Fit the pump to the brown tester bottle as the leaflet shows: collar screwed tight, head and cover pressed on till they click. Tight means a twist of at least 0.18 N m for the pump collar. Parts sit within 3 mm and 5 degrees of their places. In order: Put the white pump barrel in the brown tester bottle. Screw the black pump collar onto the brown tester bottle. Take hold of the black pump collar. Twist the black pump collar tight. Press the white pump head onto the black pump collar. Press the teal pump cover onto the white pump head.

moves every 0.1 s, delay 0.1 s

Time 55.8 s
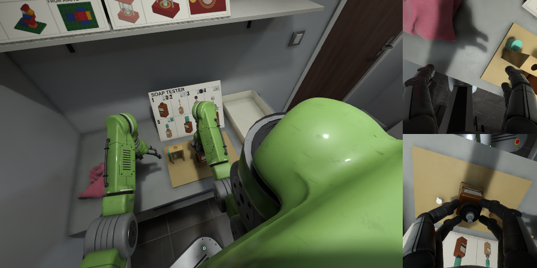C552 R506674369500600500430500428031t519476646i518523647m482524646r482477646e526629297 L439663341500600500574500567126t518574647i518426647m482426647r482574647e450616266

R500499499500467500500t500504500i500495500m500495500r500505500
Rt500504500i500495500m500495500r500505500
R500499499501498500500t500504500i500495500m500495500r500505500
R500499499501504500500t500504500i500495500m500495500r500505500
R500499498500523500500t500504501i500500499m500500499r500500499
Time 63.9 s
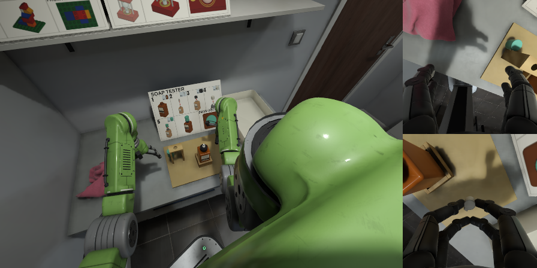C552 R530678387500600501528499596015t518485646i518516646m482506643r482494643e531633311 L439662341500600500574500567126t518574647i518426647m482426647r482574647e450617266

R484452483499514500500
R477459476499513500500
R472466470499513500500
R468473467499513500500
R469480468499512500500
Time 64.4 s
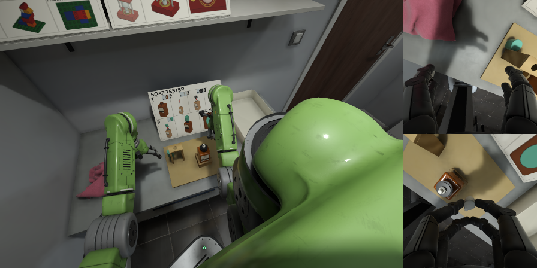C552 R516658373500600501552499586015t518485646i518516646m482506643r482494643e528625303 L439662341500600499574500567126t518574647i518426647m482426647r482574647e450617266

R475489474499509500500
R483496481499507500500
R491500490
R496500495
R499499498499500501500
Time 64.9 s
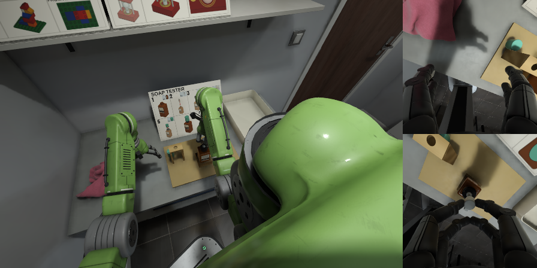C552 R510656367501600500558499581015t518485646i518516646m482506643r482494643e527621297 L439662341500600499574500567126t518574647i518426647m482426647r482574647e450617267

hold
hold
R499504498t500514494i500480491m500490495r500510495
R499509499500499500500t500523488i500467482m500478487r500522487
R499512499t500529483i500460474m500471480r500529480
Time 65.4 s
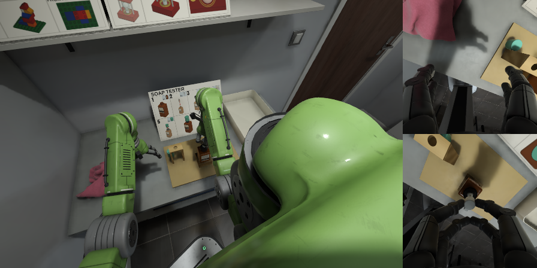C552 R510659367500600499558500582014t518485646i518515646m482505642r482495642e527623297 L439662341500600500574500567126t518574647i518426647m482426647r482574647e450617267

R500511499i500459474m500471480r500529480
R500508499501500500500t500529484m500470480r500530480
R500505498i500458474
R500505498
R500507498
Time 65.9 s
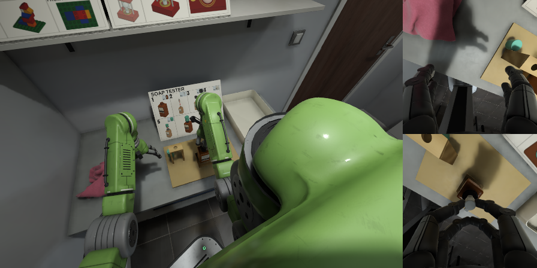C552 R510662367500600500558500582013t518486645i518515646m482505642r482495642e527626296 L439662341500600500574500567126t518574647i518426647m482426647r482574647e450617266

R500509498
R501511498
R501512498
R501512497
hold
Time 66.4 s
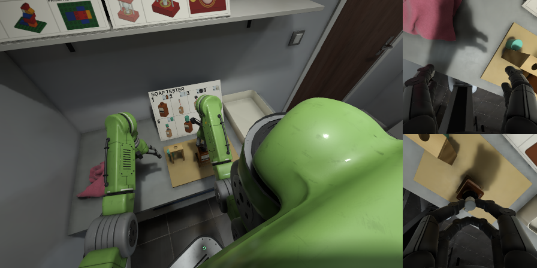C552 R510664368499600502558499582013t518486645i518516646m482505642r482495642e527629297 L439662341500600500574500567126t518574647i518426647m482426647r482574647e450617267

hold
R501505498
R501500498
R500497498
R500495498
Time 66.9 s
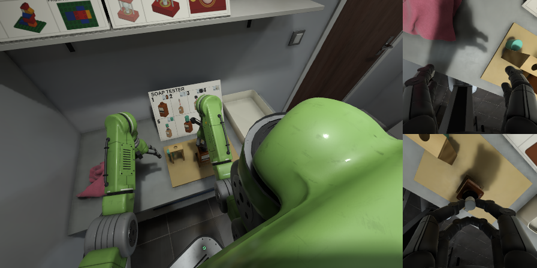C552 R510663367500600500558500582013t518486645i518515646m482505642r482495642e527628296 L439662341500600499574500567126t518574647i518426647m482426647r482574647e450617266

R500495498
hold
hold
hold
hold
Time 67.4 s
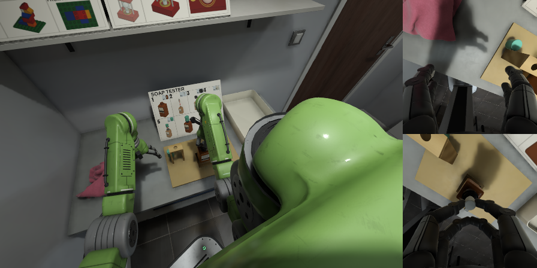C552 R510663367500600500558500582013t518486645i518515646m482505642r482495642e527627297 L439662341500600500574500567126t518574647i518426647m482426647r482574647e450617267

hold
R500500499
R500501498
R500501498
R500501498t500522489i500466482m500477486r500523486
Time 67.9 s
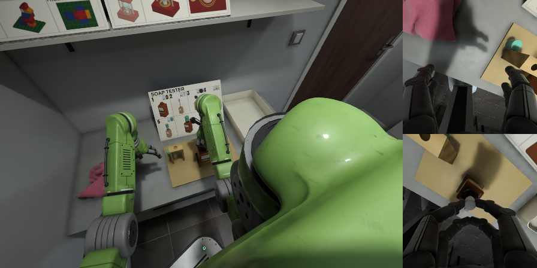C552 R510663367500600500558500582013t518486645i518515646m482505642r482495642e527627296 L439662341500600500574500567126t518574647i518426647m482426647r482574647e450617266

R500501499t500508497i500487496m500491496r500509496
Rt500499500i500500501m500501500r500499500
Rt500499500i500501500
Rt500499500i500502500m500501500r500499500
Rt500499499i500502499m500501499r500499499
Rt500495500i500505500m500507501r500493501
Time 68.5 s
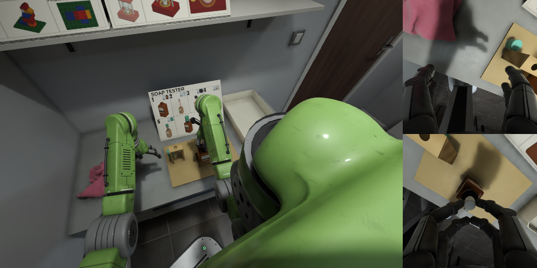C552 R510664367500600500558500582019t518483646i518518647m482507643r482493643e527628296 L439662341500600500574500567126t518574647i518426647m482426647r482574647e450617267

Rt500492500i500506499m500512502r500488502
Rt500493501i500504500m500513503r500487503
Rt500498501m500510503
Rr500494502
Rm500503501
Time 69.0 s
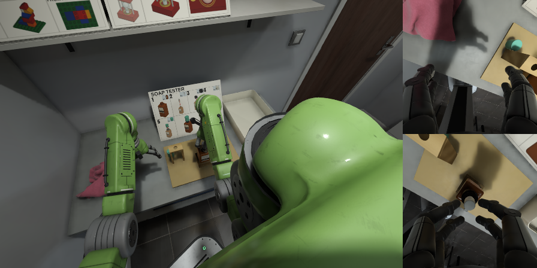C552 R510664367500600500558500582031t518476646i518523646m482521646r482479646e527628296 L439662341500600500574500567126t518574647i518426647m482426647r482574647e450617266

hold
hold
R500490498t500495500i500505500m500506500r500494500
R499481498500499500500t500491500i500509500m500509500r500491500
R495479500500491500500i500508500
R490483502500481500500
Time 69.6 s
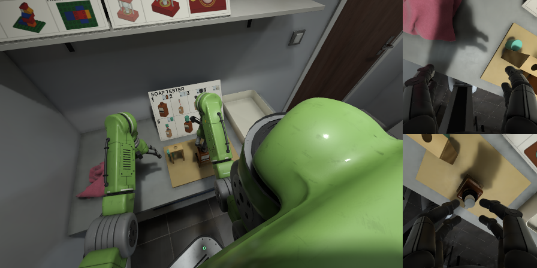C552 R510659367500600500556500583043t518470647i518529647m482529647r482471647e527624297 L439662341500600500574500567126t518574647i518426647m482426647r482574647e450617266

R481489504500469500500e494481507 Le500501501
R474494506500461500500e491481509 Le500502501
R469498508500457500500
R469499508500457500500
R469500507500457501500
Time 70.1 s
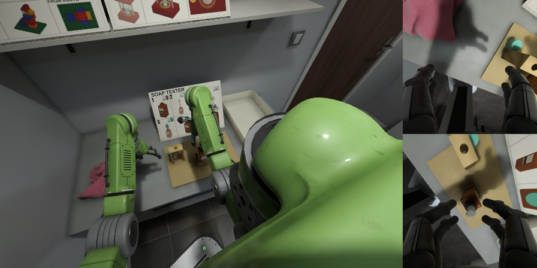C552 R498657371501600500497500600048t518468647i518532647m482532647r482468647e522617302 L439663341500600500574500567126t518574647i518426647m482426647r482574647e450618267

R469501507500456501500
R469502507501456501500
R469502507501456501500
R469502507500456501500
R469502507500456501500
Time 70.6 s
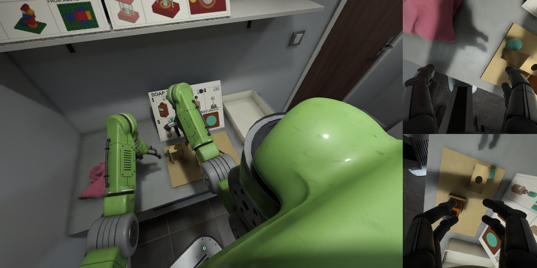C552 R482658375501600500427501568048t518468647i518532647m482532647r482468647e515613309 L439663341500600500574500567126t518574647i518426647m482426647r482574647e450618266

R470504507501456501500
R470506507501457501500
R472510506501457500500
R474515506500457500500
R477523505500461501500
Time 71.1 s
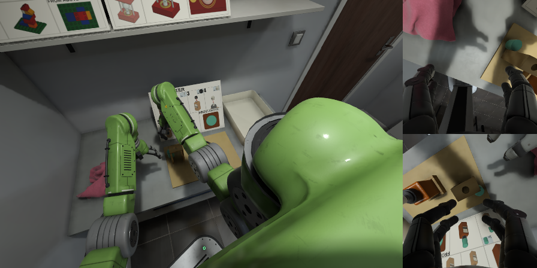C552 R466662379501600500400501496048t518468647i518532647m482532647r482468647e506610315 L439663341500600500574500567126t518574647i518426647m482426647r482574647e451618266

R480529504501467501500
R486540502501480501500e492505505 Le499500501
R492545501
R497540500
R500528499
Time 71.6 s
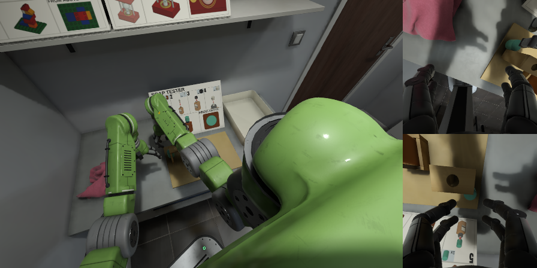C552 R458681382501600499409500457048t518468647i518532647m482532647r482468647e502613319 L440663341500600500574500567126t518574647i518426647m482426647r482574647e451618266

R501515498
hold
hold
hold
hold
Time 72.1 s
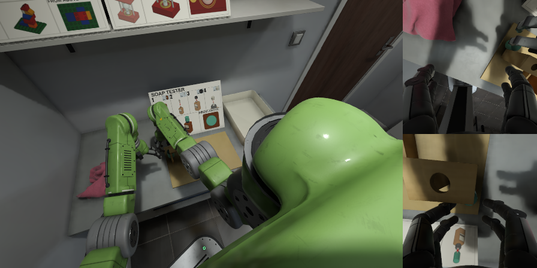C552 R458687381500600500409500458048t518468647i518532647m482532647r482468647e502615318 L439663341500600500574500567126t518574647i518426647m482426647r482574647e451618266

R500508500
R500516500
R500520500
R500519499t500503500i500497500m500497500r500503500
R500515498t500508500i500492500m500492500r500509500
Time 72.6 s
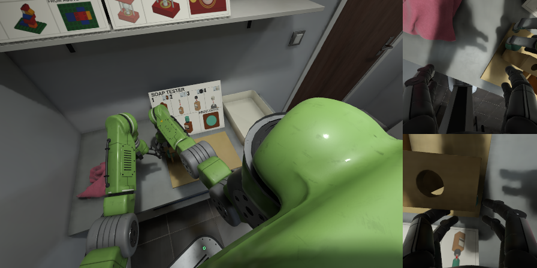C552 R458693382500600500409500458048t518468647i518532647m482532647r482468647e501616320 L439663341500600500574500567126t518574647i518426647m482426647r482574647e451618266

R500510498t500512500i500488500m500488500r500512500
Rt500502499i500497499m500497499r500503499
Rt500505499i500492498m500492498r500508498
R501500498t500509497i500486496m500488496r500512496
Rt500512496i500484495m500485495r500515495
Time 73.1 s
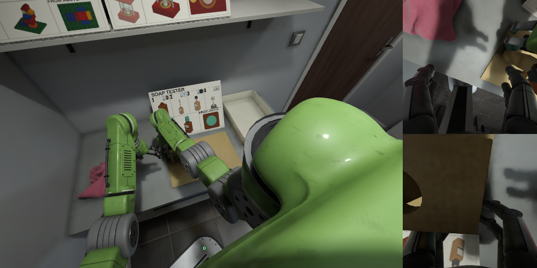C552 R458697382500600500409500458033t518476646i518524646m482518645r482482645e501617320 L439663341500600500574500567126t518574647i518426647m482426647r482574647e451618266

Rr500510496
Rt500513496i500482495m500493498r500507498
Rm500497500r500503500
hold
R500497499
